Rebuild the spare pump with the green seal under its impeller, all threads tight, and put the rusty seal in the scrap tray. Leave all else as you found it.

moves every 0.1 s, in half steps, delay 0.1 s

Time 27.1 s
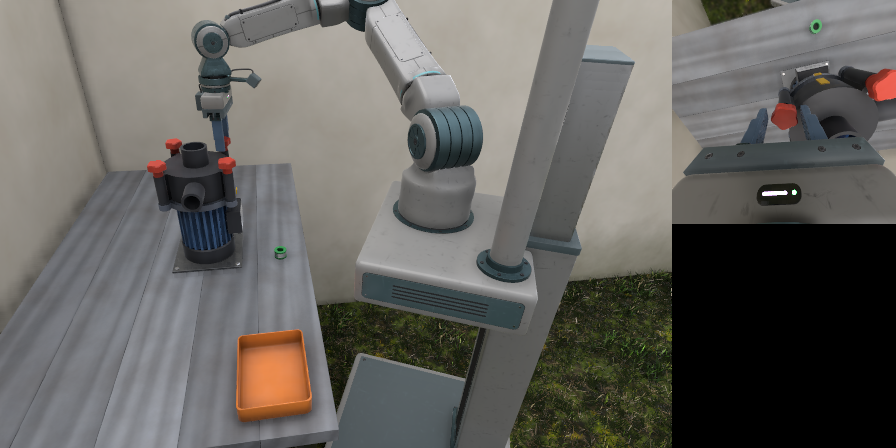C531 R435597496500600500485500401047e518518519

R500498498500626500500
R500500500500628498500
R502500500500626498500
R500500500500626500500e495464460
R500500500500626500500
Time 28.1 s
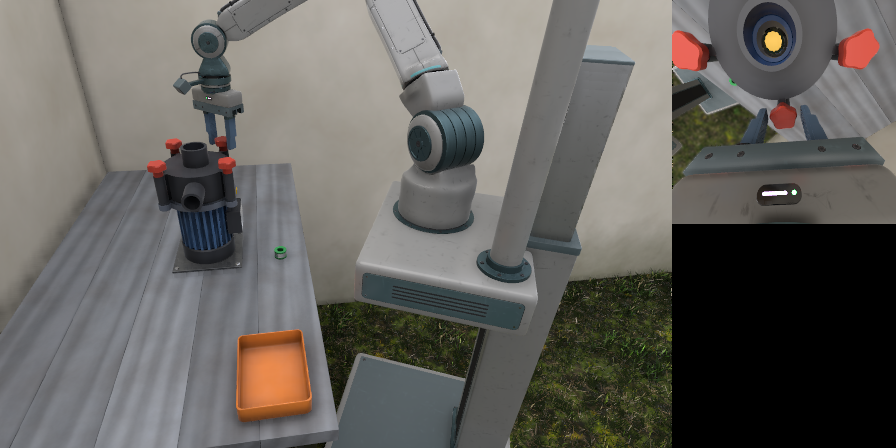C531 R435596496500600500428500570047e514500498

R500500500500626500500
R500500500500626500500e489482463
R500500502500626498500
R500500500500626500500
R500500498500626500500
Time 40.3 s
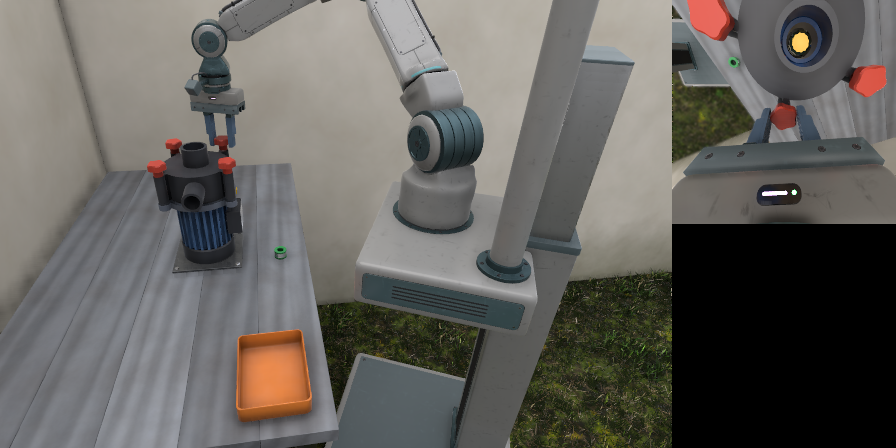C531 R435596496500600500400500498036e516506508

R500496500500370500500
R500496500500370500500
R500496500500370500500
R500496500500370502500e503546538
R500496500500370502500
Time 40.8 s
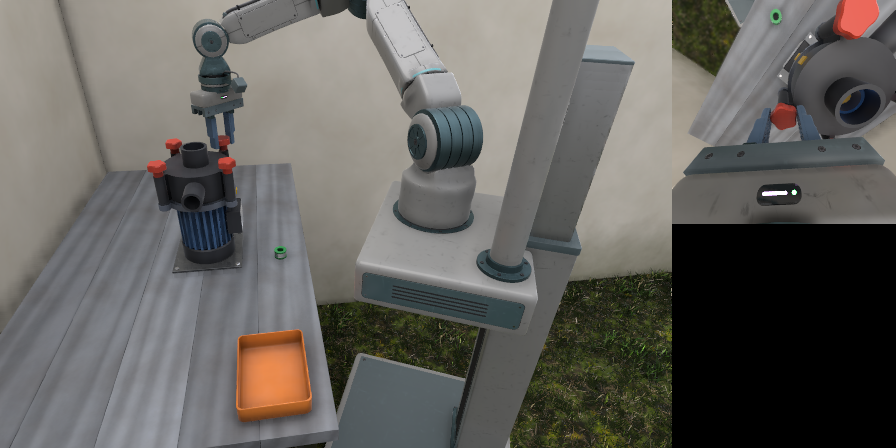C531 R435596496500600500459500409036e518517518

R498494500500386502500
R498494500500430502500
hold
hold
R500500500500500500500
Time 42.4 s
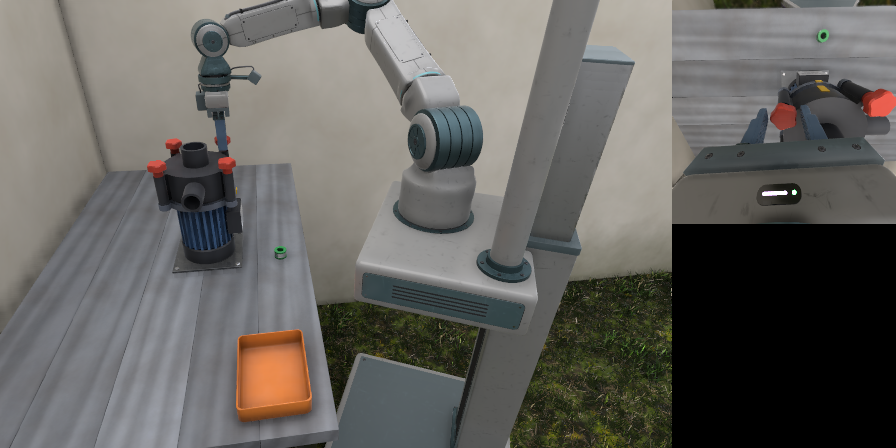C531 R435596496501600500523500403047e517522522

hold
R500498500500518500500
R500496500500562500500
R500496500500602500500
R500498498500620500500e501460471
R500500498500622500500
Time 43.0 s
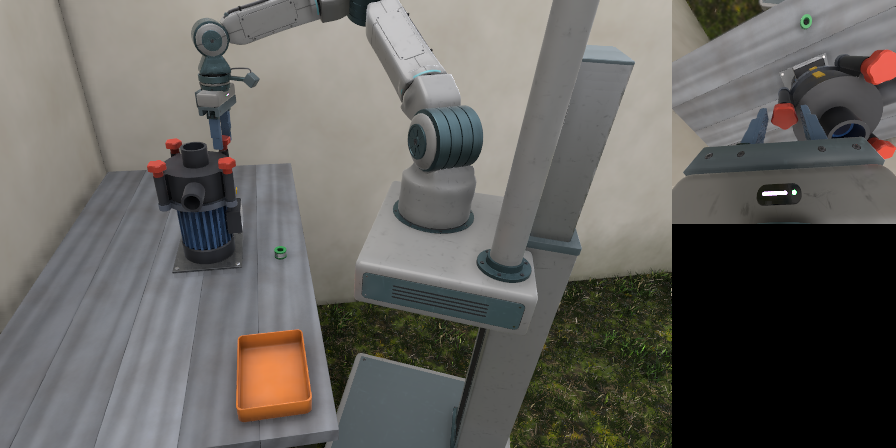C531 R435596496500600500465500406047e517516517

R500500500500622500500
R500498500500622500500
R500498498500622500500e496464464
R500500500500622500500
R500502500500622500500
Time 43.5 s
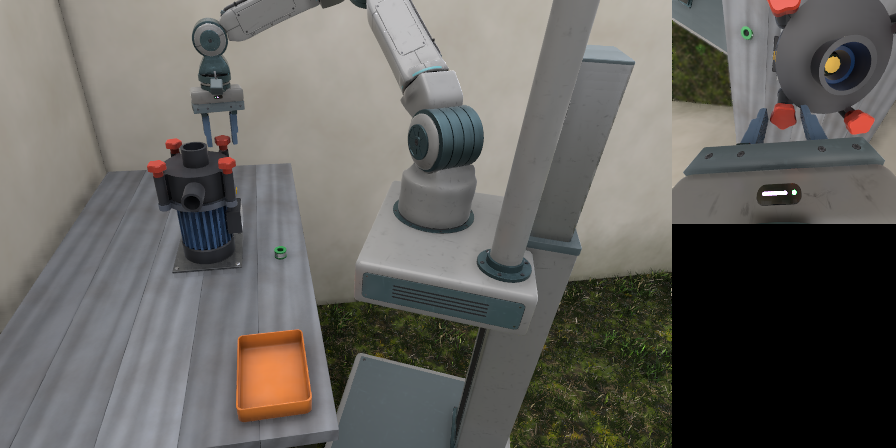C531 R435596496500600500401500485047e516506508

R500500500500622500500
R500498500500622500500
R500500500500620498500e491478461
R500500500500620498500
R500500500500622500500
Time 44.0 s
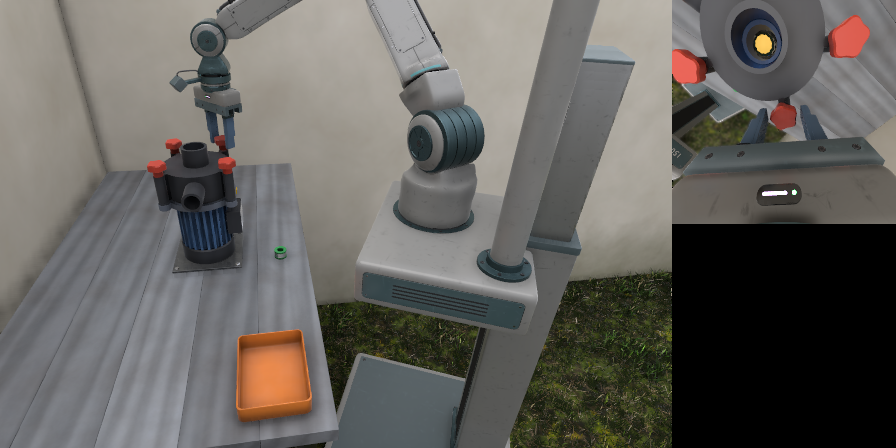C531 R435596496500600500438500578047e514499497

R500498500500622500500
R502500500500622500500e490484467
R500502502500622500500
R500502502500622500500
R500500498500622500500
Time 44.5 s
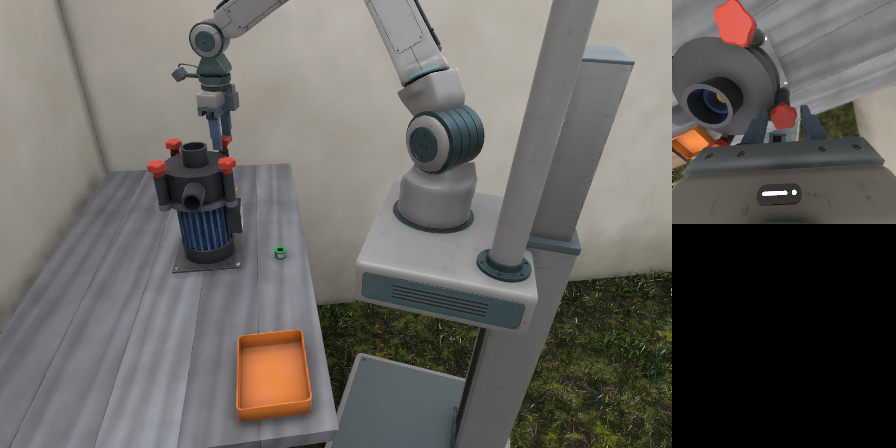C531 R435596496500600500539500592047e511495488

R500498498500622498500
R500500500500622500500e489492472
R500500502500622500500
R502500500500622500500
R500500500500622500500
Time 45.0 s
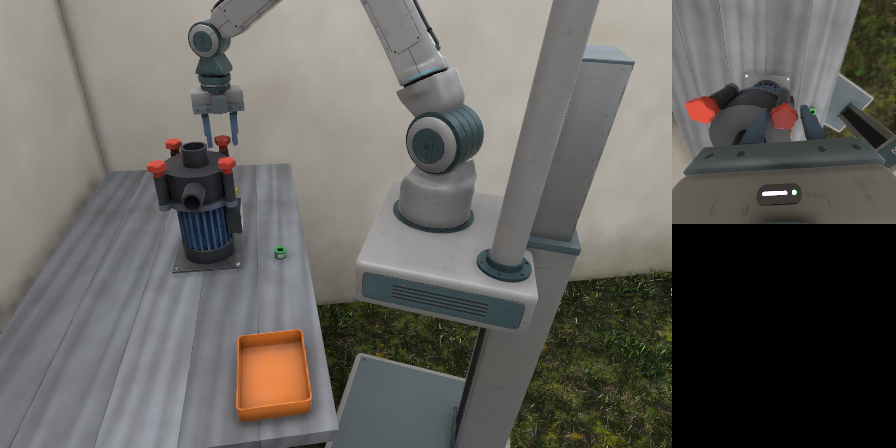C531 R435595496500600500599500511047e508492479

R500500500500622500500
R500500500500622500500e490498476
R500500500500620500500
R500500500500620498500
R500500500500622500500
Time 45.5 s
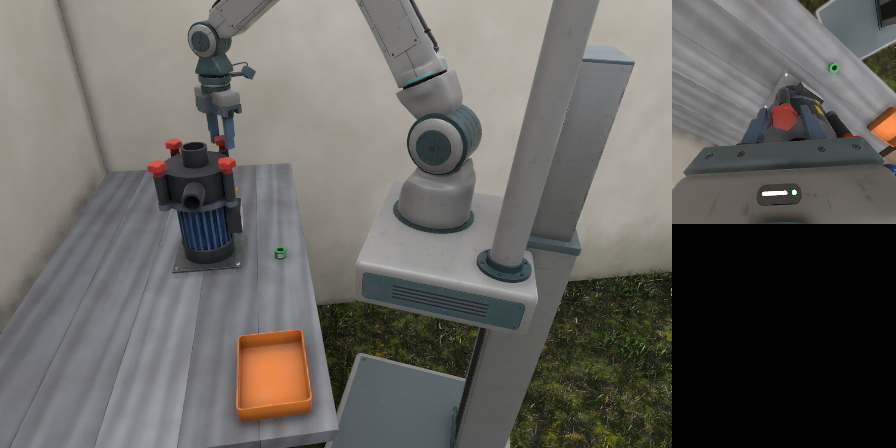C531 R435595496500600500559500419047e506492472

R500500500502606500500
R500500500502562500500
R500500500500522500480
hold
hold
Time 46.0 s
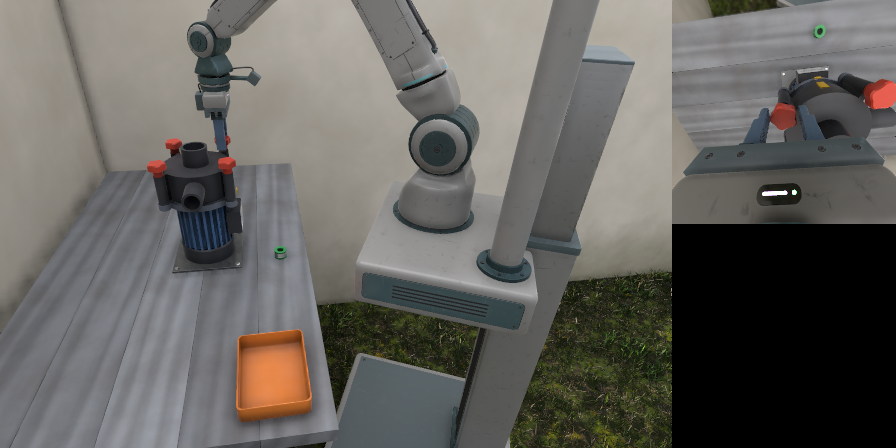C531 R434595496500600500513500401036e504491469

hold
R500500500500480500500
R502500500500438500500e509502521
R502500500500398500500
R500498500500380500500
R500498500500378500500
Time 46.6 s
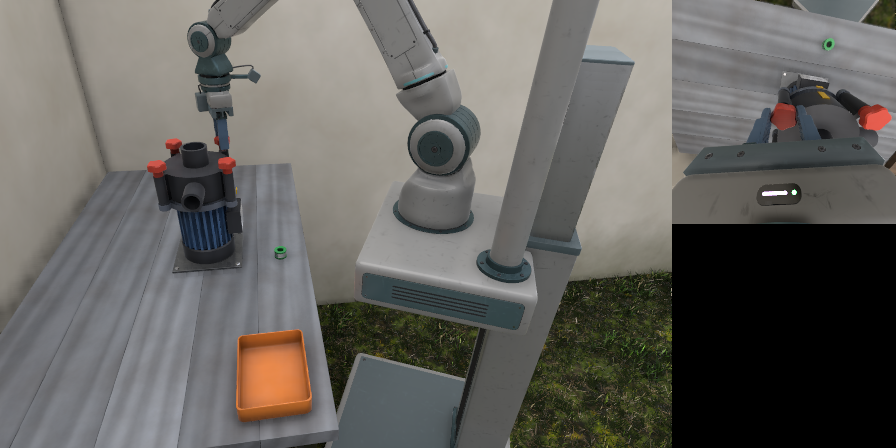C531 R434595496500600500558500418036e506492473

R500498500500378500500
R500498500500378500500
R500498500498378500500e512504534
R500498500498378500500
R500498500500378500500
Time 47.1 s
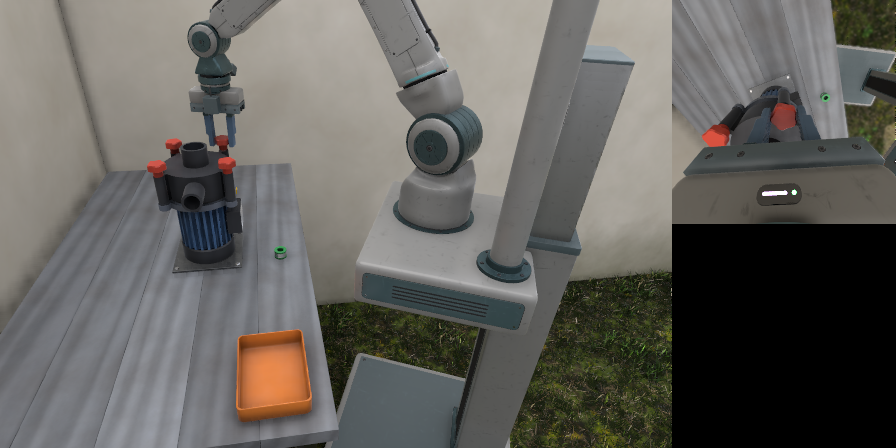C531 R435596496500600500599500510036e509493480

R500498500500378500500
R500498500500378500500e512510536
R500498500500378500500
R500498500498378500500
R498498500500378500500
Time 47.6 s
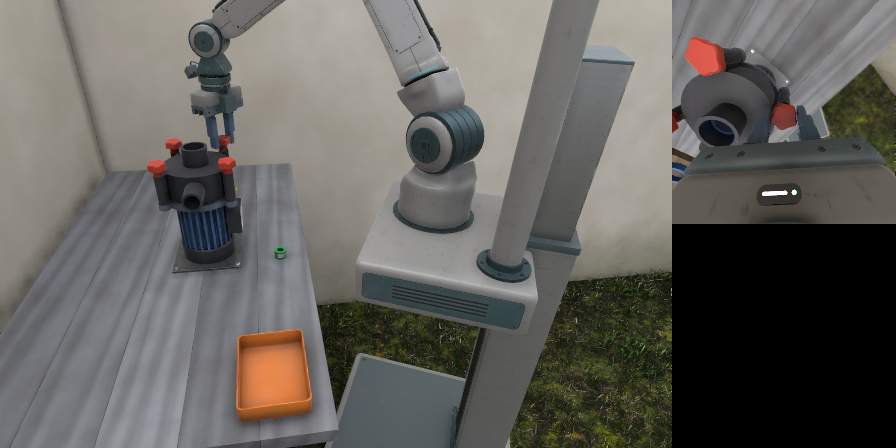C531 R435596496500600500540500592036e512495488

R498498500500378500500
R498498500498378500500e514518542
R498496500499378502500
R498496500499378502500
R498496499500378500500e512526544
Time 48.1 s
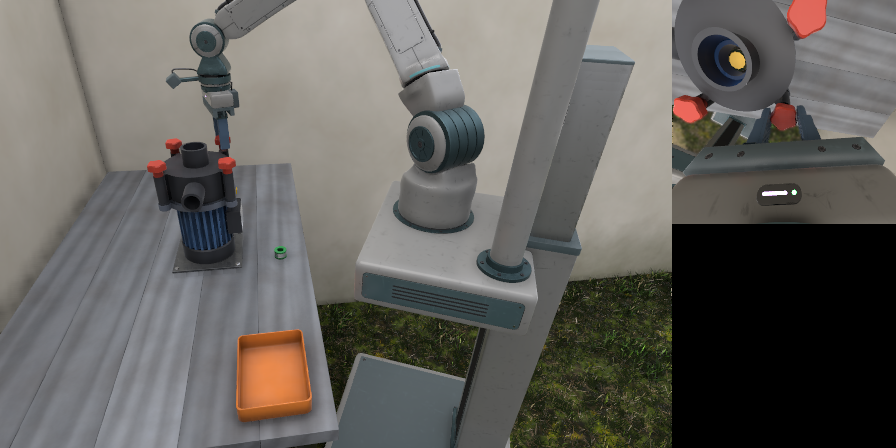C531 R435596496500600500439500579036e514499498

R498496499500378500500
R498496499498378500500
R500496498499378502500
R500496498499378502500
R500496498498378500500e508538545
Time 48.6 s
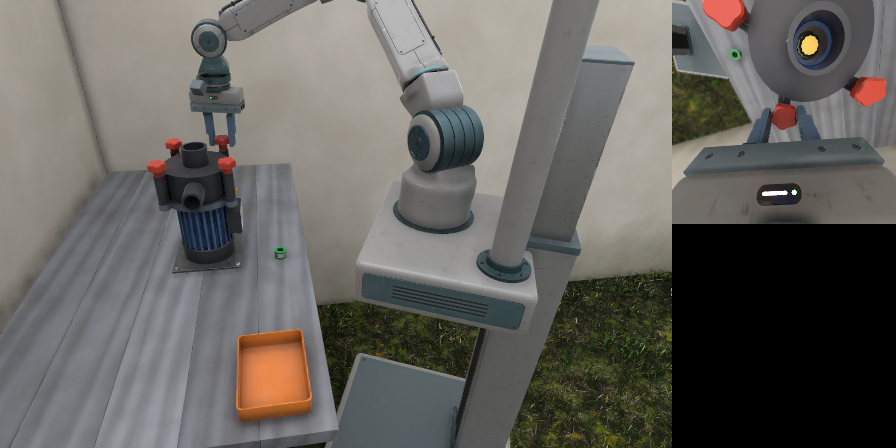C531 R435596496500600500401500486036e517507508

R500496498500378502500
R500496498500378502500
R500494500500378500500e505542540
R500494500498378500500
R500492500498378500500
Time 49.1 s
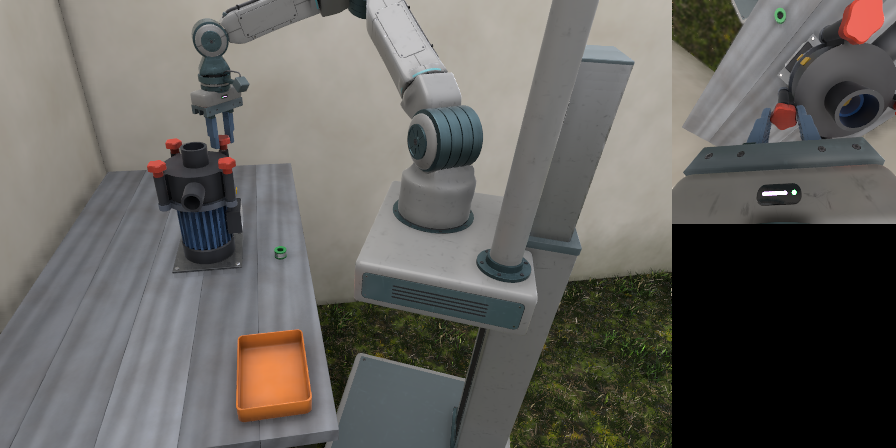C531 R435596496500600500464500407036e518517518

R500488500500394502500
R500488500500438502500
R500494498500478500500
hold
hold
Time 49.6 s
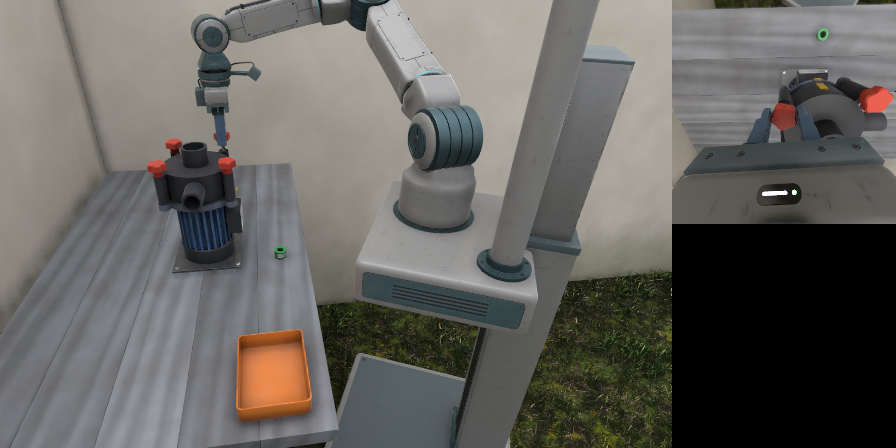C531 R434594496500600500523500403036e518521521

hold
R502480501500516500500
R507464504500532500500e514478491
R524466515500554500500e531470491
R541486527500572500500
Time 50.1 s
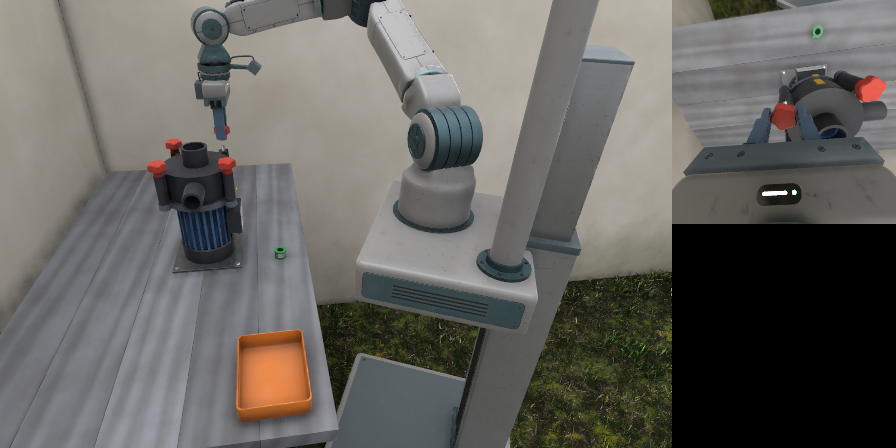C531 R436589497500600500503500400036e521517520

R556510538500594498500
R561530541498608499500
R556552538500614500500
R548566532500616500500e525474484
R538574524500616500500e507482486
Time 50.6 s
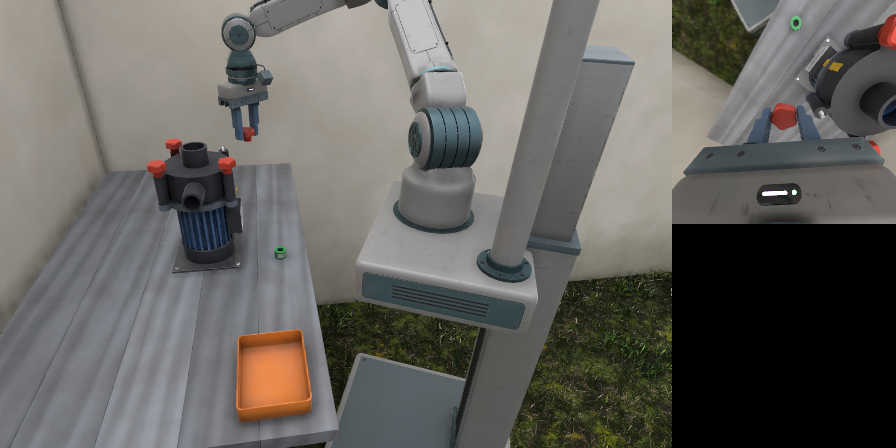C531 R450597507500600500422500437036e532508516

R529580520500618498500e491488486
R524584517500618498500e476492485
R519586512500618500500e468498485
R516586509500616500500e460502487
R512586507500616500500e452508488
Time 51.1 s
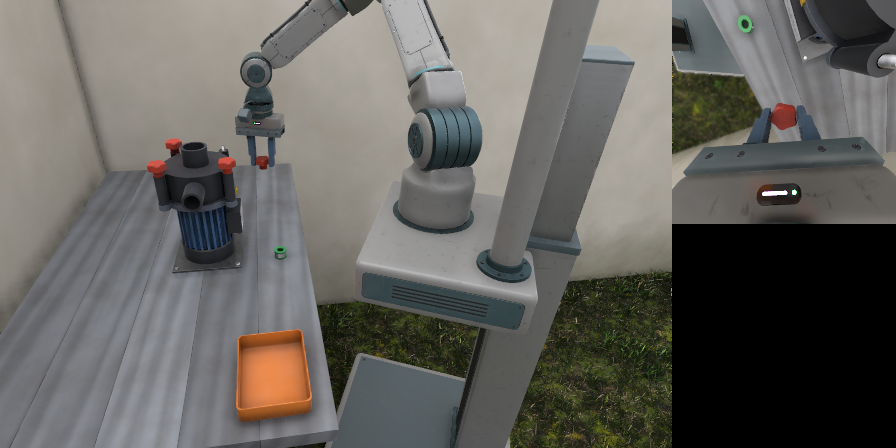C531 R456619511500600500406500533036e526507513

R510588506500616500500
R508588506500618500500
R507588503500618498500
R504586501500616498500
R502580501500606500500
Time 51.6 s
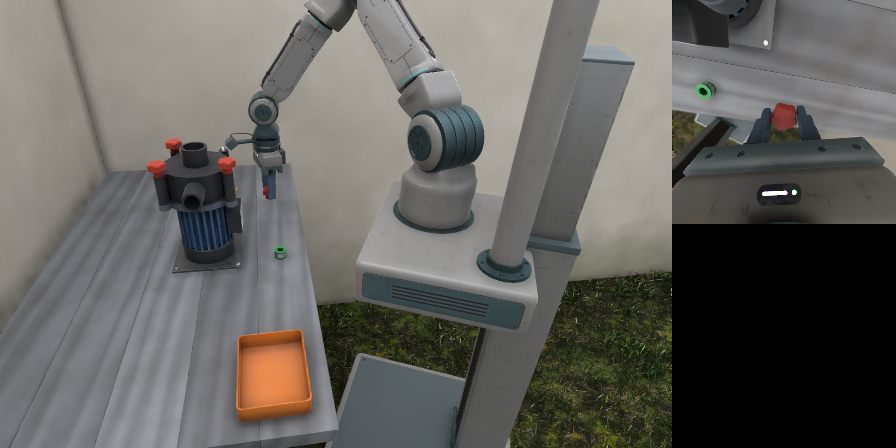C531 R458641512500600500479500598036e510512509

R502572501500592500500
R500556500500564500500e455530492
R500544500500536500500e469528499
R502534500500514500500e480522501
R502526500e484518502
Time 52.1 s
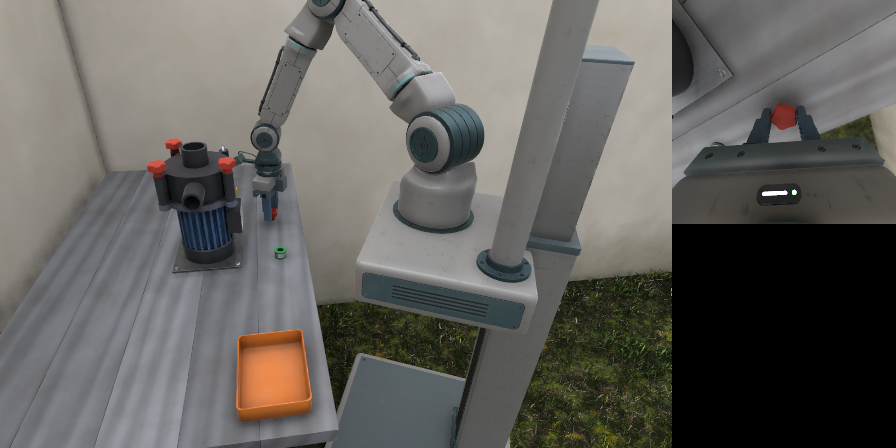C531 R458655512500600500528500596036e499519507

R500514500e492510502
Re496504501
hold
hold
R500502500500500500518
hold
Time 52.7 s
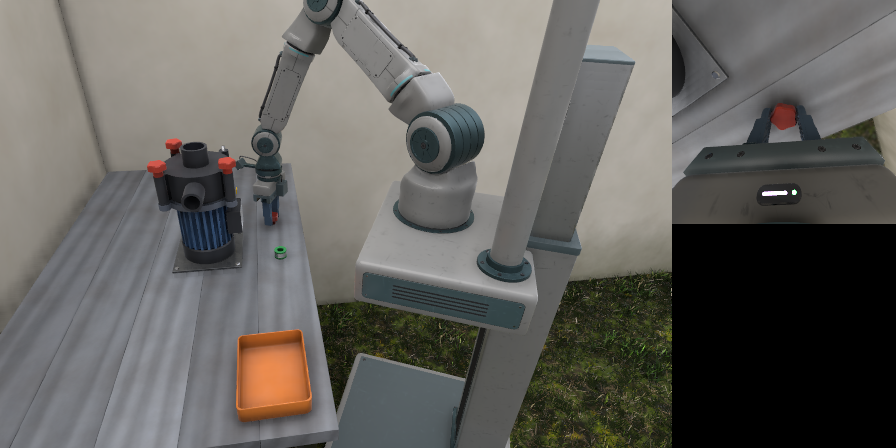C531 R458657512500600500528500596036e498520507

hold
hold
R500486498
R500464500
R498438500500512500500
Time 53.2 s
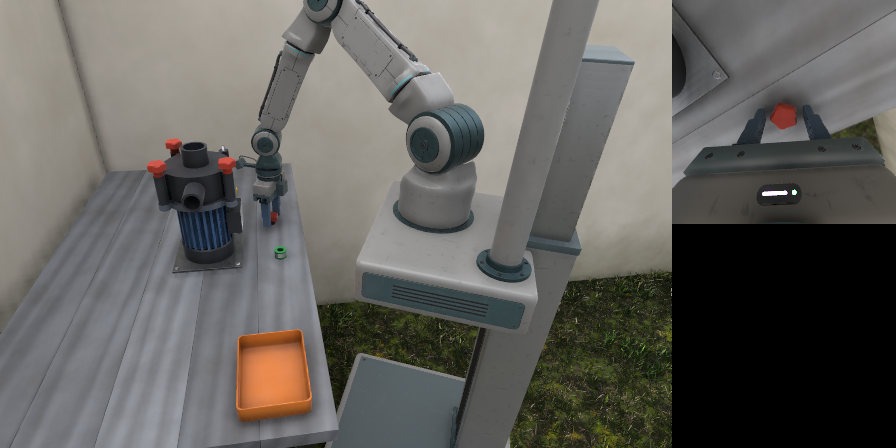C531 R458654512500600500528500596054e499518507

R500418500500532500500
R497398497500556500500e545430463
R497380495500574498500e549422447
R492368492500584498500e549422435
R487364489500588498500e544426426
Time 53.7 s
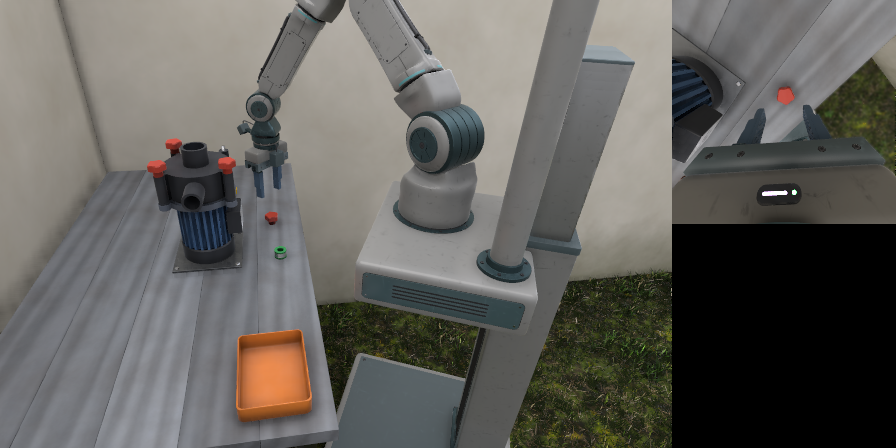C531 R457628511500600500570500571054e510501496

R481366482500588500500e538434424
R475368473500588500500e531444423
R465374463500588498500e524456425
R452382452500588498500e513470431
R438400438500588498500e499482443
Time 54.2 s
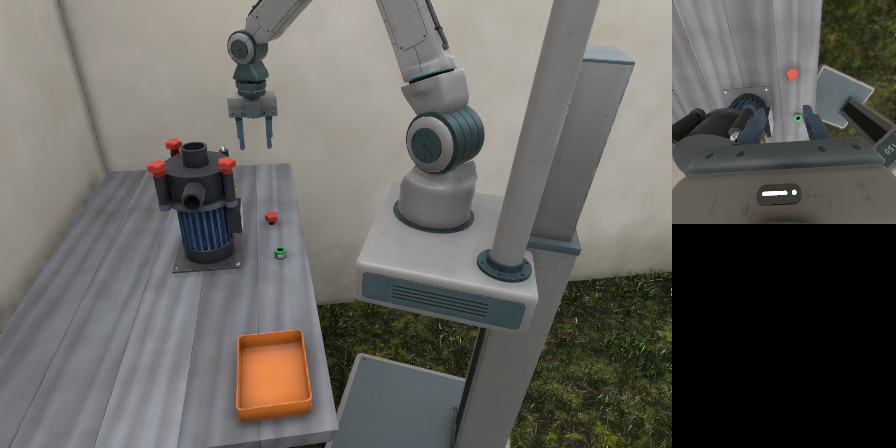C531 R450595503500600500600500502054e518487477

R427420425500590500500
R416446413500590500500
R408472404500590500500
R405494401500590500500
R405504401500588500500
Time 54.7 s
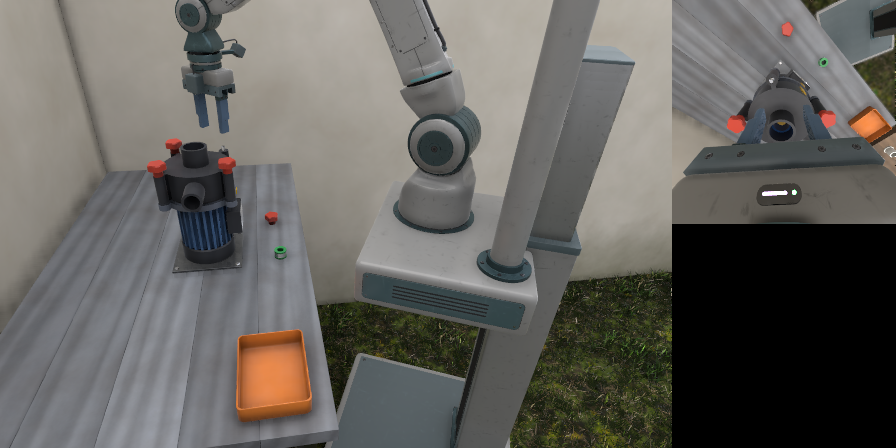C531 R429582481500600500572500431054e508489466

R411508408500584500500
R421512416500576500500
R437520432500564500500
R453526449500550500500
R470534470500534500500
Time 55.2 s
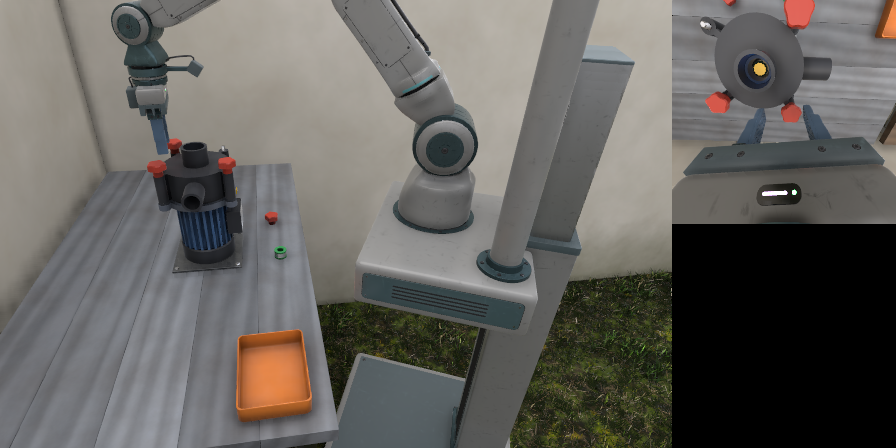C531 R410586462501600500520500402054e492497457

R487544487500518502500e477516479
R498546499e484512477
R502542501e487510480
R500528502
hold
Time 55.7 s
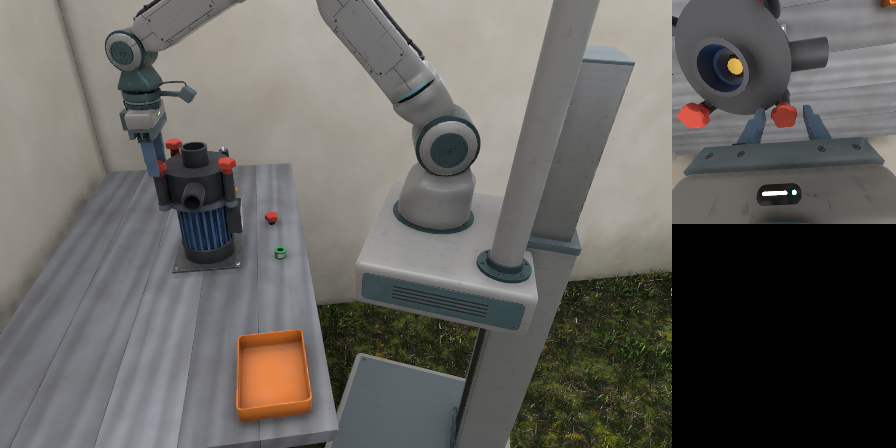C531 R409596460500600500512500401054e488501452

hold
R502500500
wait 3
R498500500
R498500499500500500473
hold
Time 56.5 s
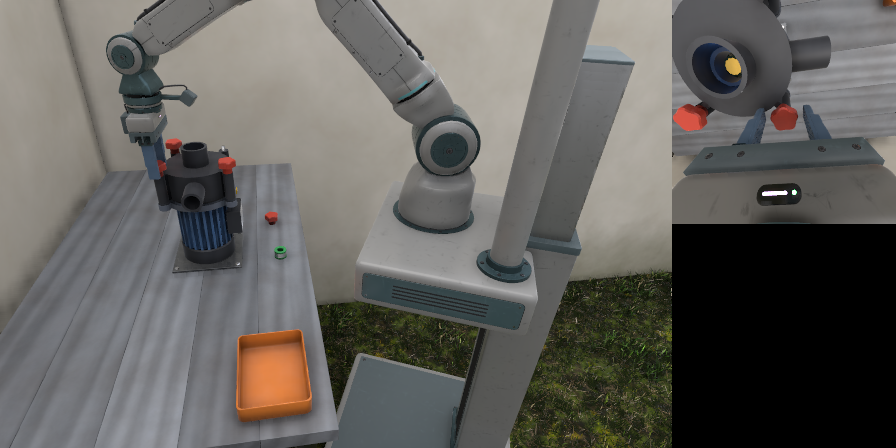C531 R408596460500600500512500401054e488501452

hold
hold
R500500500500492500500
R500500500500452500500
R500500500500408500500
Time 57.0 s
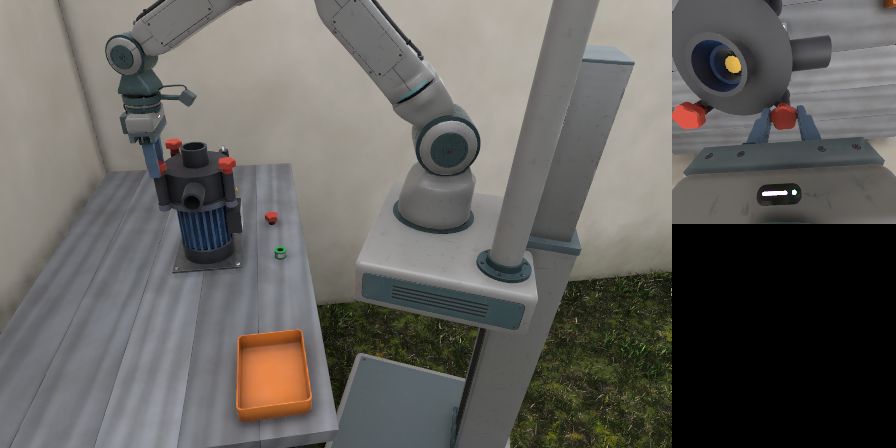C531 R408596460500600500524500403037e488501453

R500500500500382500500
R500498500500378500500
R500498498500376500500
R500498498500376500500e503504538
R500498498500376500500
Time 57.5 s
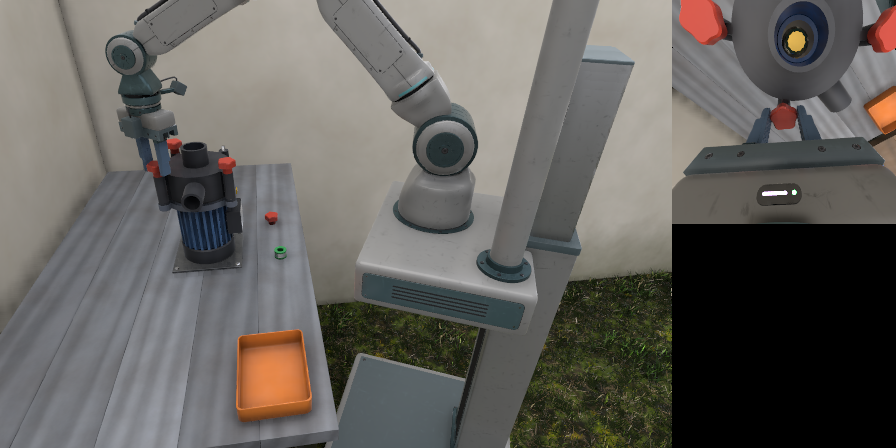C531 R408596460500600500596500472037e488502461

R500498498498378500500
R500498498498378500500
R500498498498376500500
R500498498498376500500
R500498498498376500500e501512539
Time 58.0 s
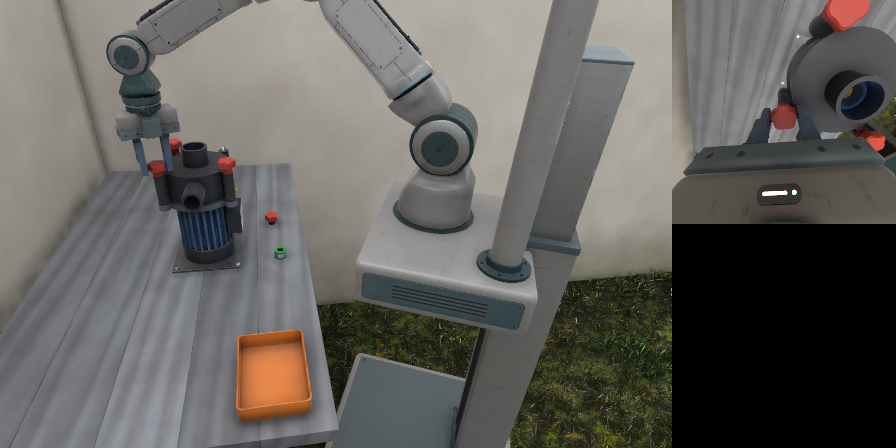C531 R408596460500600501571500571037e489503469

R500498498498376500500
R500498498498376500500
R500498498498378500500
R500496498498378500500e499516539
R500496498498378500500
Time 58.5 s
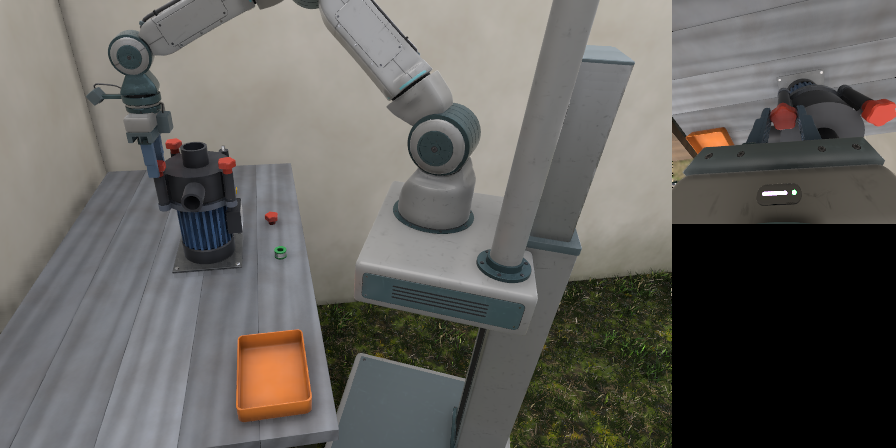C531 R408597460500600501472499596037e489507478

R500496498498376500500
R500496498498376500500
R500496498498376500500e497526540
R500496498498378500500
R500496498498378500500
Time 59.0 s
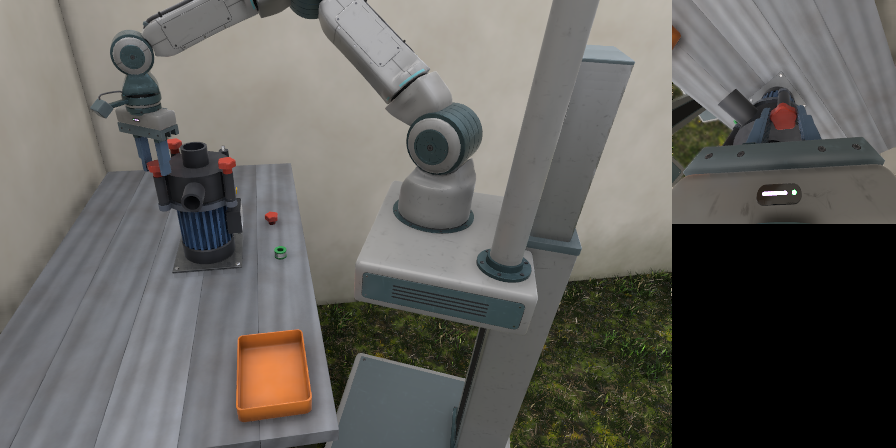C531 R408597460500600500402500521037e488512487

R500496498500376500500
R500496498500376500500e496532534
R500496498500376500500
R500496498500378500500
R500494498498378500500
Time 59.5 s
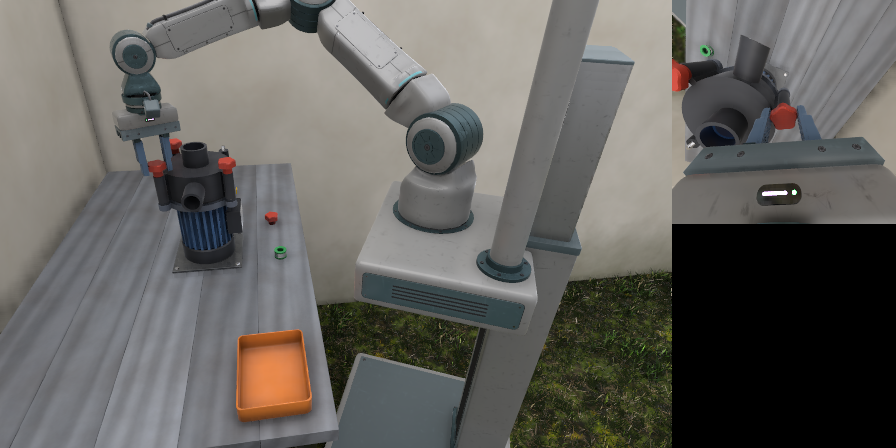C531 R409597460500600500434500425037e487519494

R498494499500376500500e496532528
R498494499500376500500
R498494499500384500500
R498494499500424500500
R498494499498468500500
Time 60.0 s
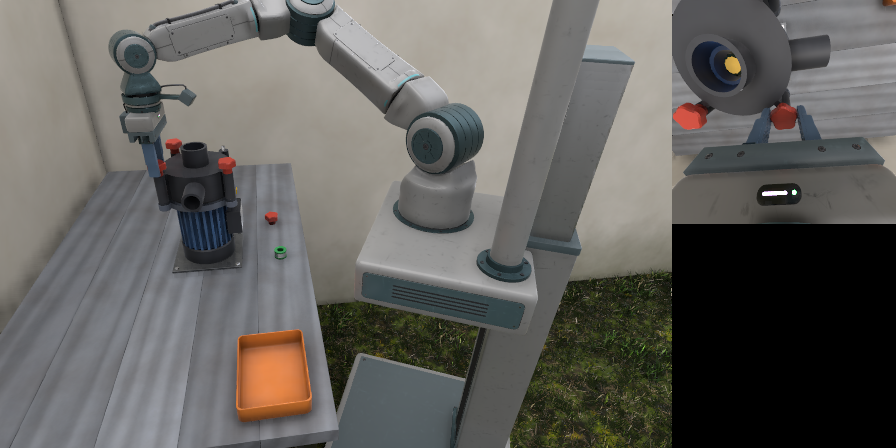C531 R409597460500600500524500403037e486526500

hold
hold
R500500500500500500500
hold
hold
hold
R500500500500500500500
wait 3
R500500500500500500511
hold
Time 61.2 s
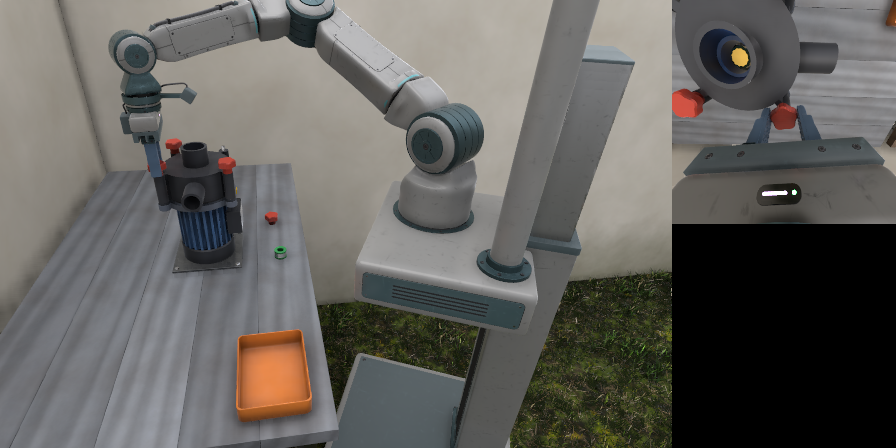C531 R409597460500600500527500404038e486526500

hold
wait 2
R500498500500532500500
R500496498500580500500
R500494498500614500500
R500496498500624500500e505470478
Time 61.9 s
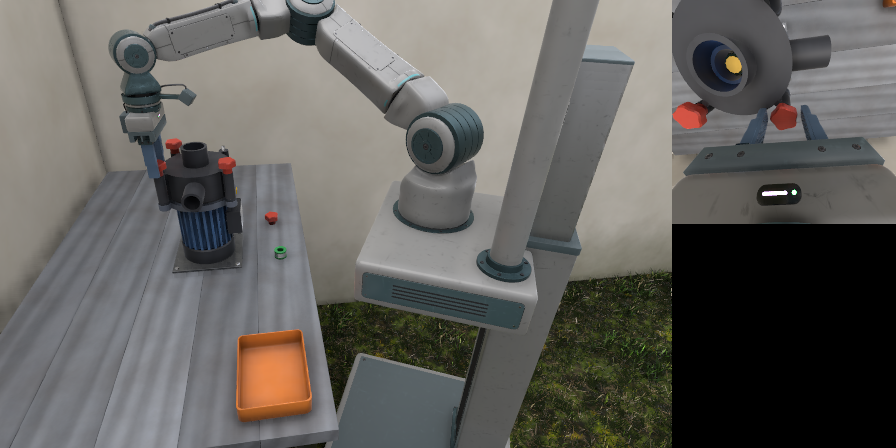C531 R408596460500600500493500400048e487522497

R498500500500626500500
R500502500500628500500
R500500500500628500500
R502498500500628500500e506472472
R500498502500626500500
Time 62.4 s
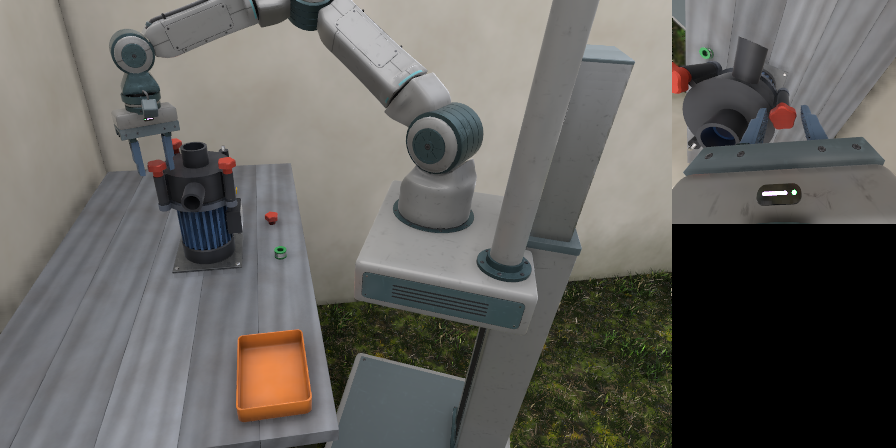C531 R408596460500600500408500461048e488514490

R500500502500626498500
R500500498500626500500
R500500500500626500500
R500500500500626500500e503480469
R500500500500626498500
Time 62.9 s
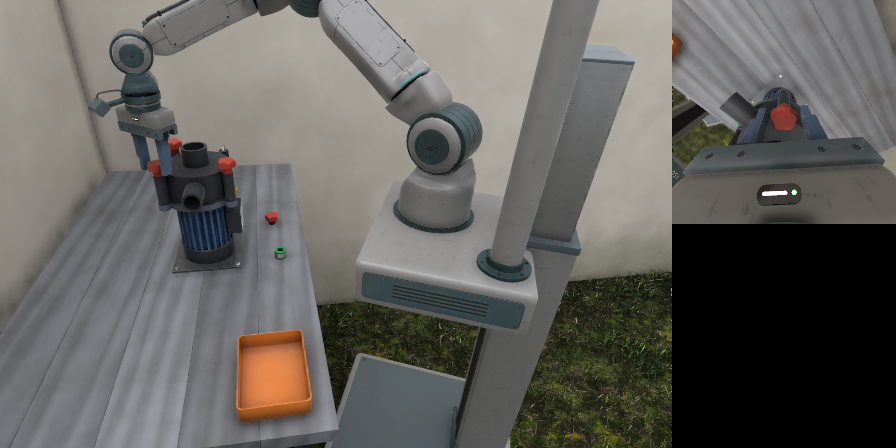C531 R408596460500600500424500564048e489508481

R500500500500626498500
R500500500500626500500
R502500500500626500500
R502500500500628500500e501488467
R500500502500628500500
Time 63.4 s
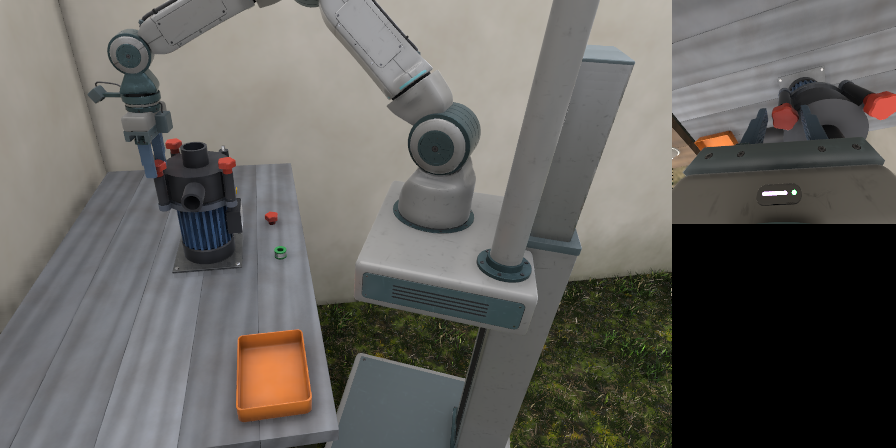C531 R408596460500600500523500597048e489504472

R500500502500626500500
R500500500500626498500
R500500498500626498500
R500500500500626500500e497492470
R500500500502626500500
